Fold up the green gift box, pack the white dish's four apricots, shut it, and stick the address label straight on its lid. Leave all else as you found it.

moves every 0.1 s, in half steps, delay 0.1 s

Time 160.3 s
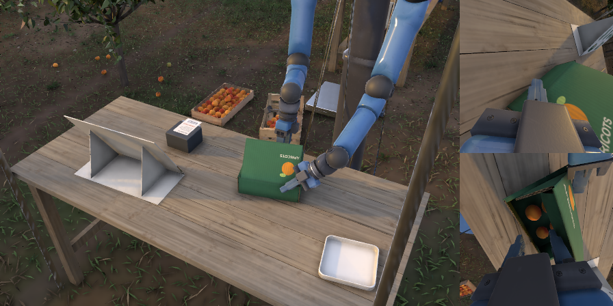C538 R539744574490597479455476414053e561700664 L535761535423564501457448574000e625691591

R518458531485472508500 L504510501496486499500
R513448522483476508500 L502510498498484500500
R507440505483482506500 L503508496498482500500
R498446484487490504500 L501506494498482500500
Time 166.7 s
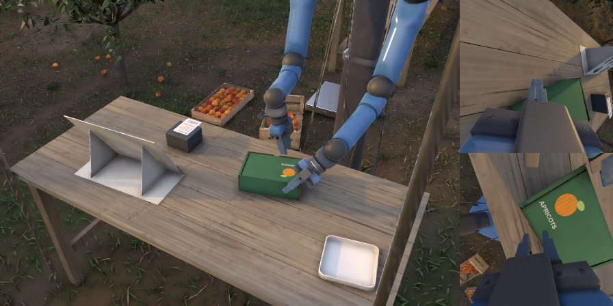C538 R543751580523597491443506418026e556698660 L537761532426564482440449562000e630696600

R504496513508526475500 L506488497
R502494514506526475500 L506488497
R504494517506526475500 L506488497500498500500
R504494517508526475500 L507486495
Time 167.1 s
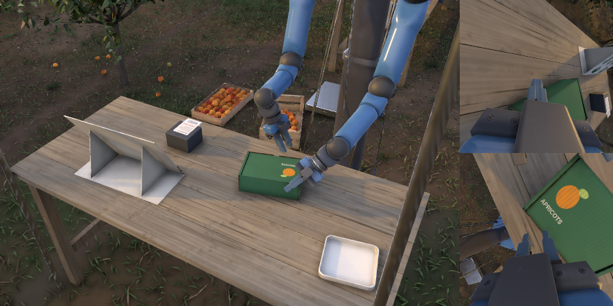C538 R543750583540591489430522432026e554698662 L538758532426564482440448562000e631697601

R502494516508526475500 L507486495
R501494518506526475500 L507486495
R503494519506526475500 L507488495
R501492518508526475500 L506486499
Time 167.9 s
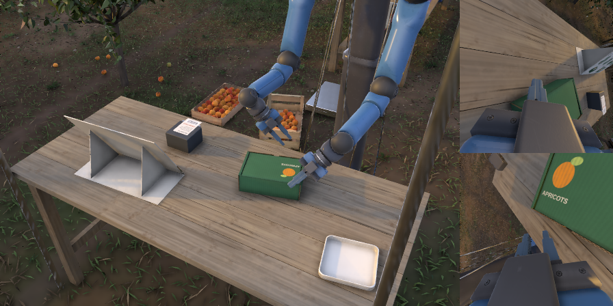C538 R544747591567570475426559469026e552700671 L541752531426565483440449562000e634698603

R499492522508526475500 L503486506500504498500
R499492522508526475500 L503488506
R499490520505526477500 L503490506
R497490520505526477500 L503490506500502498500
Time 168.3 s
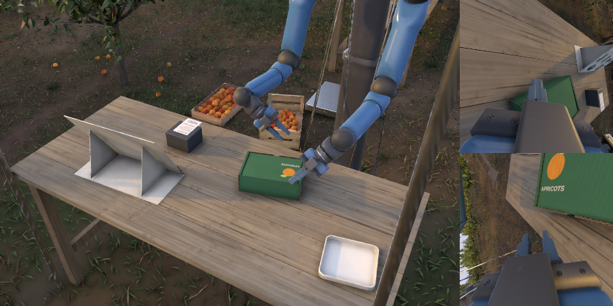C538 R544745596573558464434574487026e554702677 L542749533426566484441449563000e635699604

R497492522508526475500 L503490506
R497492522508528475500 L501490504502502500500
R497490520508528475500 L501494504
R495490520506526475500 L501492504500502500500
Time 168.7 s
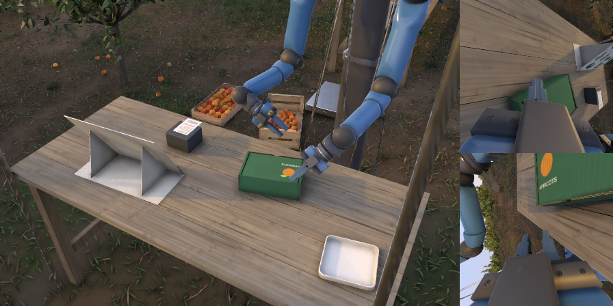C538 R543743601574547451449586504026e558703683 L542747534427566486442449563000e635699604

R495490520506526475500 L501494504
R495490520506526475500 L502494502
R495490520505526477500 L502496502500500498500
R496490518507522479500 L502496502
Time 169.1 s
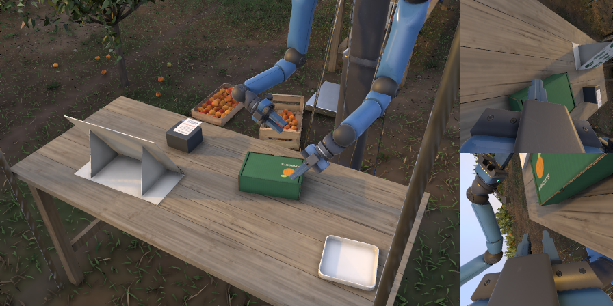C538 R542741605571536440466593515026e561704687 L542746534427567486442449564000e635699604

R496492514504518482500
R497496508501512490500
R500500502501504496500
hold
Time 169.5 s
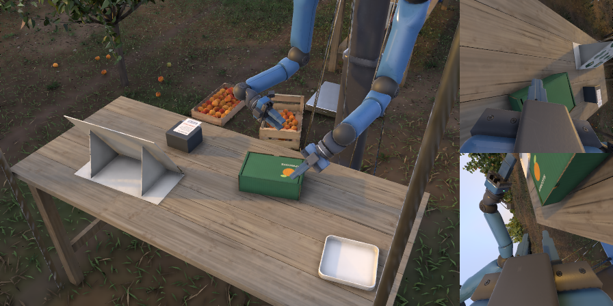C538 R541740607567531433478595521026e566704691 L542746535427567486442450564000e635699605

hold
hold
B500496500
B501490501
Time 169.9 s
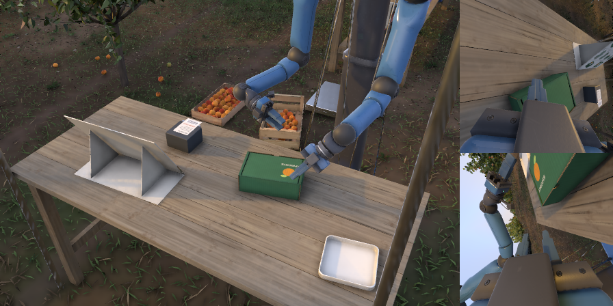C538 R541740607567531433478595521026e565704691 L542746535427567486442450564000e635699605

B503483502
B505476502
B506469502
B508462503
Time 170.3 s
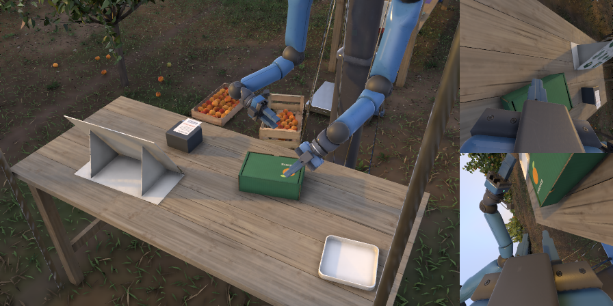C538 R534739610568531433478595521026e559704694 L536746538427567486441450563000e630699608

B509457504
B509452505
B510448505
B511444505
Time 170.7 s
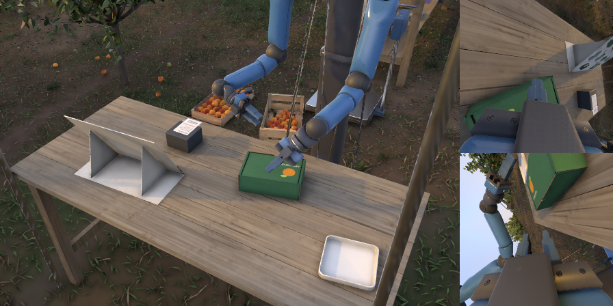C538 R516740618569531434478595521026e542704701 L519746546427567485441450563000e613699616

B512440505
L498500502 B512437506
B513434506
B513433506
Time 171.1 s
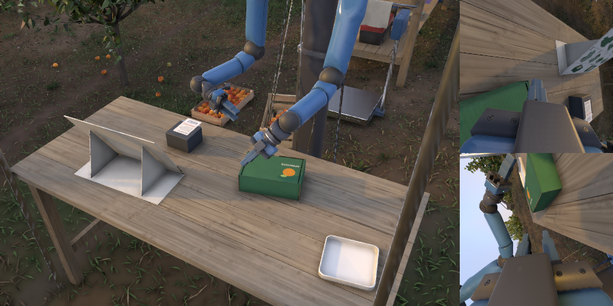C538 R492740628570531435477595521026e517704711 L496746556428567484439450562000e590699627

B513433506
B513434506
B513434506
B513435506
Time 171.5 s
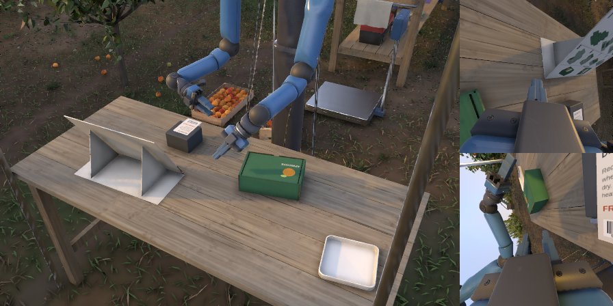C538 R465740639571531437477595520026e489704722 L470746567428567482438450561000e563699640

B512438505
B511441505
B511444505
B510448505
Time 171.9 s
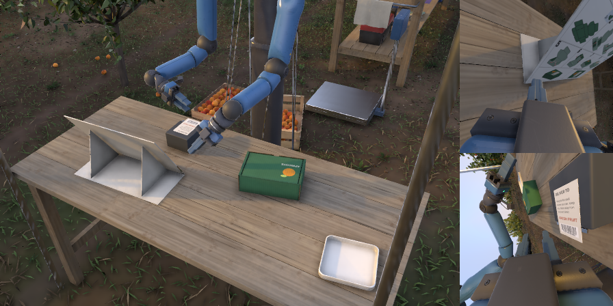C538 R440740648572530438477595520026e462704732 L447746576429567481437450560000e538699651

B509453504
B508459504
B507465503
B506471502
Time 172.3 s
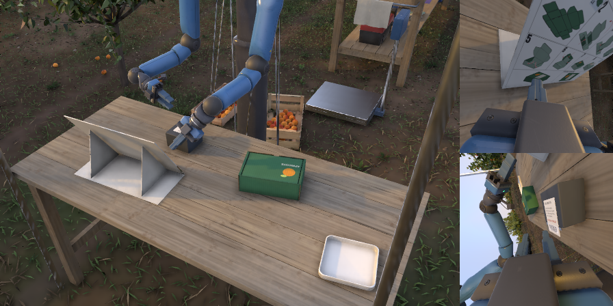C538 R420740655573530439477595519026e438704740 L428746583429567480436450559000e515699661

R504498499 B504477502
B503484502
B502491501
hold
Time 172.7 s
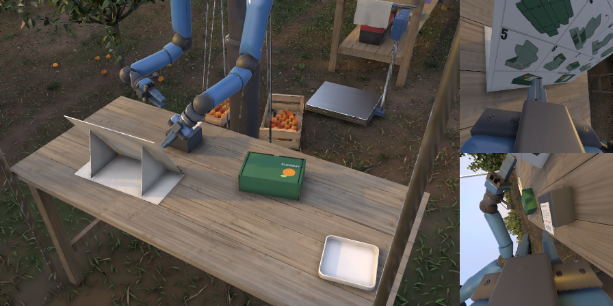C538 R413740657573530439476595519026e431704743 L421746586429567480436450558000e508699663

hold
R512502490500490500500
R515506482500478500500
R511504481502470500500
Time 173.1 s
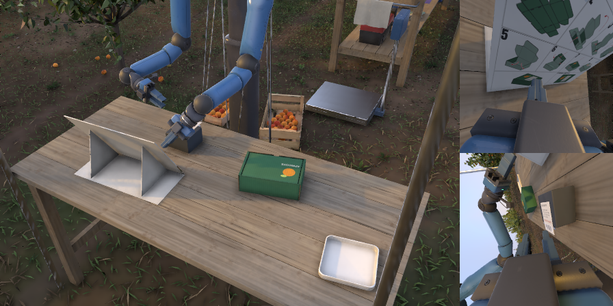C538 R416740655578531445475595517026e428704739 L422746585429567480436450558000e508699663

R504500486502468500500
R498496498500470500500
R497492510500476500500
R497492510500486500500
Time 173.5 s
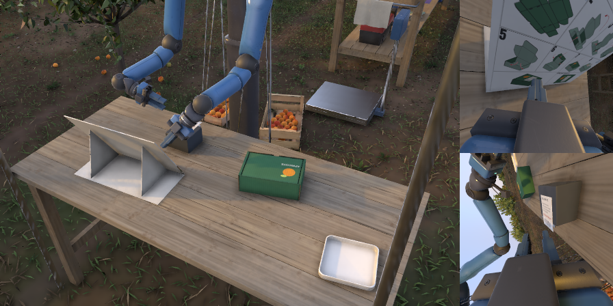C538 R416740654587531462472595512026e420703732 L421746585429567480436450558000e508699663

hold
hold
hold
hold
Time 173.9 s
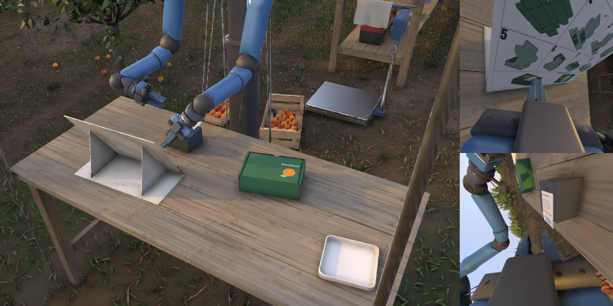C538 R416739655589531466471595511026e418702730 L422746585429567480436450558000e508699663

hold
hold
R500500500
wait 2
R485504508500510502500
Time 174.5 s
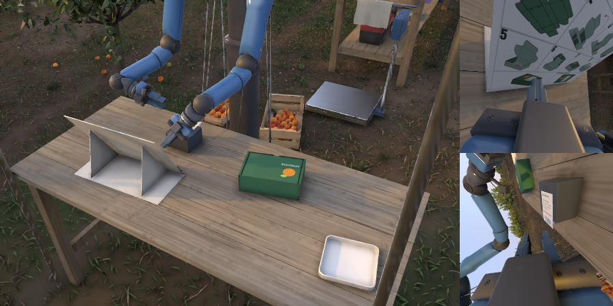C538 R415739655589531466471595511026e418702730 L422746585429567480436450558000e508699663

R469508518500520502500
R456508528500528500500
R445508535500536500500
R438506538500538502500
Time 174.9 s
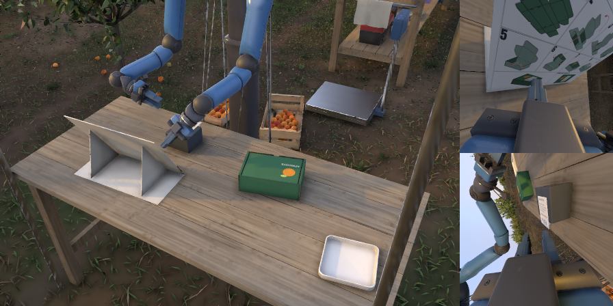C538 R409741658583531454473595515026e421703734 L422746585429567480436450558000e508699663

R436506541500538502500
R431504543498538502500
R431502547498536500500
R429500549500536500500
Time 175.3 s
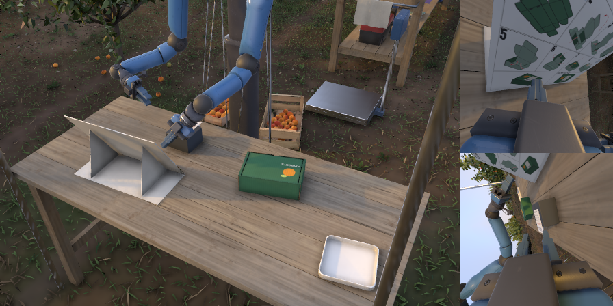C538 R393742669563531429478595522026e427704742 L422746585429567480436450558000e508699663

R428498553500538500500
R429496557498538500500
R429496559498538500500
R429496559500538500500
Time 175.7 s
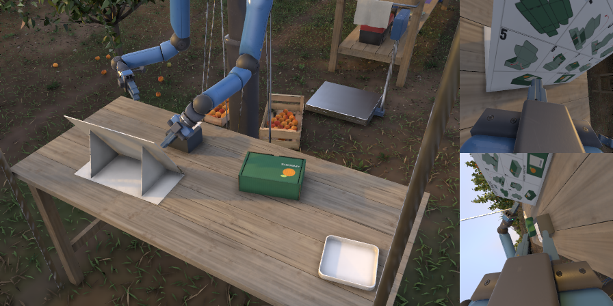C538 R379742679544531415484595527026e429704743 L422746585429567480436450558000e508699663

R431496561500538498500
R433494561500538498500
R433494561500538500500
R435494564500538500500
